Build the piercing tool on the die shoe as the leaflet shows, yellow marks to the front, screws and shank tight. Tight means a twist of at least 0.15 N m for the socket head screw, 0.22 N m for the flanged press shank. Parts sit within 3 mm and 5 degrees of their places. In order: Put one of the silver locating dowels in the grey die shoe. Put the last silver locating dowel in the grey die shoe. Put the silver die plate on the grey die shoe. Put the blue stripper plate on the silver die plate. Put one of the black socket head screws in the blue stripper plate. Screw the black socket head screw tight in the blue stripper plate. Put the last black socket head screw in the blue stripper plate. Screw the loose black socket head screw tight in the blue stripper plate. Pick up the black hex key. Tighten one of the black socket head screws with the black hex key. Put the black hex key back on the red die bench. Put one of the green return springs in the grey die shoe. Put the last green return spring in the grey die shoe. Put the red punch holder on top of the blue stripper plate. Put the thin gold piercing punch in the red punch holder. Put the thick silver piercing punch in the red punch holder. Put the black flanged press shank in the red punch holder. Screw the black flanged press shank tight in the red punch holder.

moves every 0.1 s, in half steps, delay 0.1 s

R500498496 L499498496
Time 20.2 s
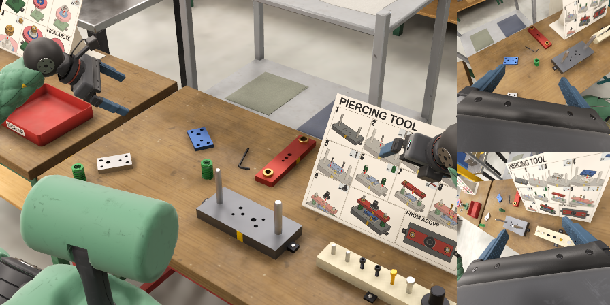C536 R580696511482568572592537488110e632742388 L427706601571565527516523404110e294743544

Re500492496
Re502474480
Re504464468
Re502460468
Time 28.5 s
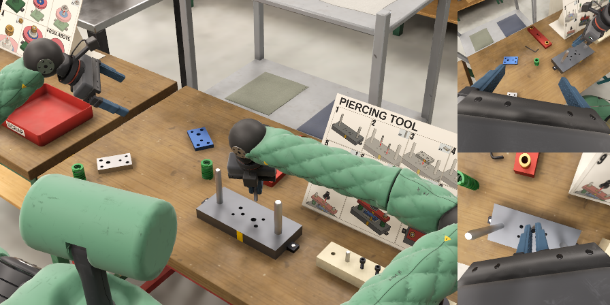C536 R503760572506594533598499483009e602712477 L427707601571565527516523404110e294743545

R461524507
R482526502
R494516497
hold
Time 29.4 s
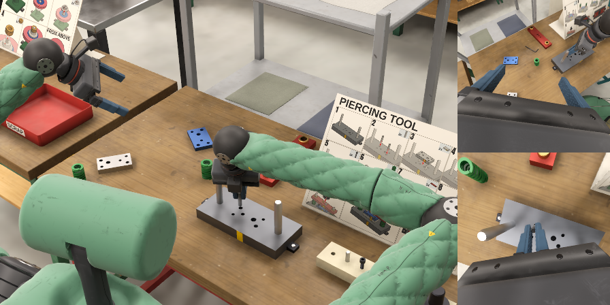C536 R495766574505595532599500485009e596715484 L427707601571565527516523404110e295743545

R502504498
R500506498
R500506496
R500506496
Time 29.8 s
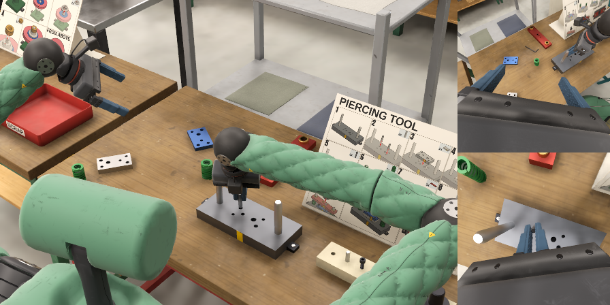C536 R495767574505595532599500485009e596716484 L427707601571565527516523404110e295743545

R500506498
hold
hold
R500496498
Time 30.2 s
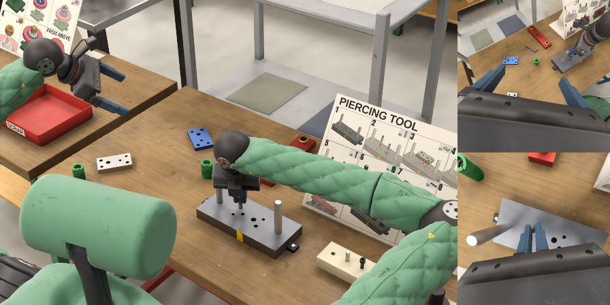C536 R495769574505595532599500485009e596717484 L427707601571565527516523404110e295743545

hold
R500498498
R500506498
R500514498
R500514498
R500508498
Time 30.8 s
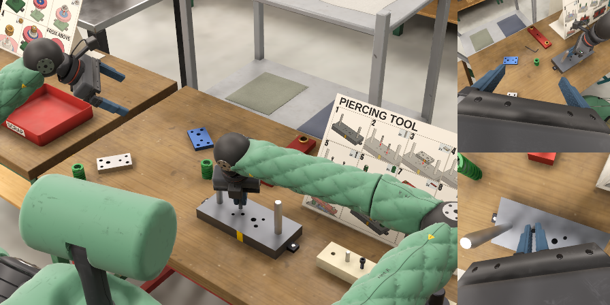C536 R495771574505595532599500485009e596718484 L427706601571565527516523404110e295743545

hold
R500500498
hold
hold
R500500498500500500515
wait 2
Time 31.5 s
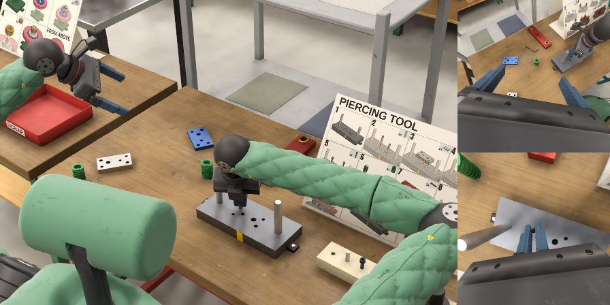C536 R495772574505595532599500485009e596719484 L427707601571565527516523404110e295743545

hold
hold
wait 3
R502484496
R502458496
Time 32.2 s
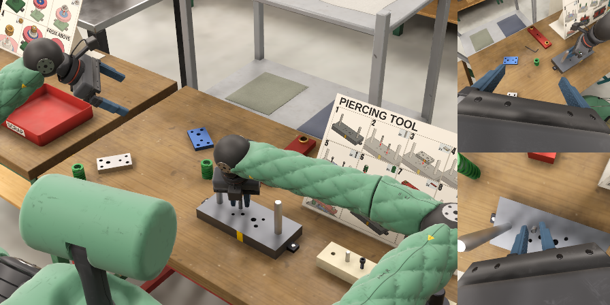C536 R495772574505595532599500485024e596719484 L427706601571565527516523404110e295743545

R523444491502506500500e510470487
R561446479502514500500 Le505508505
R595458467500520500500
R606468459500522500500
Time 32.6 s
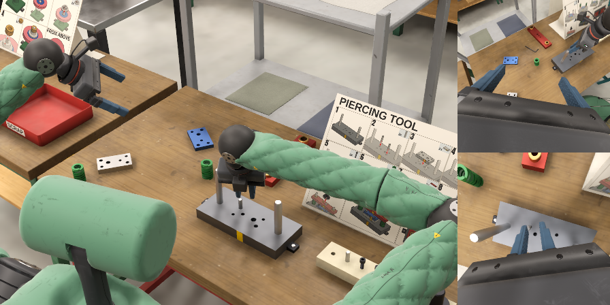C536 R501763572506594533598500480024e600713479 L427707602571565527516523404110e295744545

R609480453498524500500
R603484448498526500500
R600486442500526500500
R591488431500526500500
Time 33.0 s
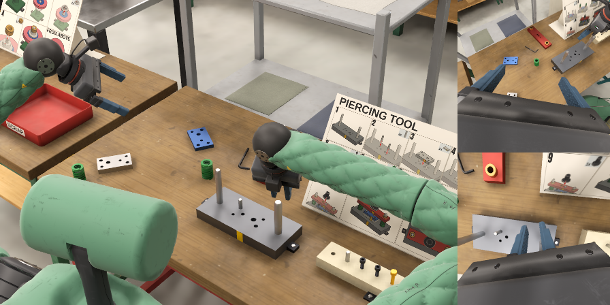C536 R523758563512595530593500464024e612712463 L427706601571565527516523404110e294743545

R586492422498526500500e542500419
R581496415498526500500e543498411
R572500410500524500500e537504412
R568502404500524500500e536510406
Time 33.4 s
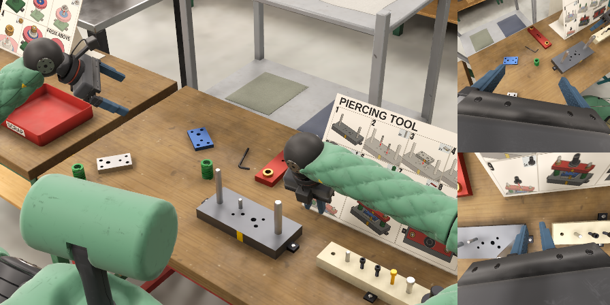C536 R541757548517595528585500447024e622711444 L427706601571565527516523404110e294743544

R558508408498522500500e526510419
R549516417498520500500e521510426
R534524440500514500500e512516449
R518530470
